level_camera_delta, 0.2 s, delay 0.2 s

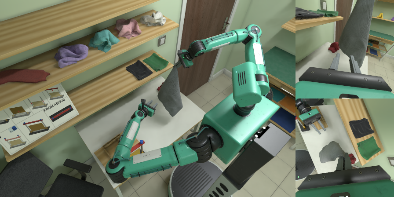R 179 861 975, -54 83 15, -37 -40 84, 2. L 32 1080 838, 51 32 80, 84 2 -55, 32. Base. Camera 1405, -1 77 63, 100 1 0

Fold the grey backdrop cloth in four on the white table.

R509470509499494467498 L503502501500499499500 B500500500
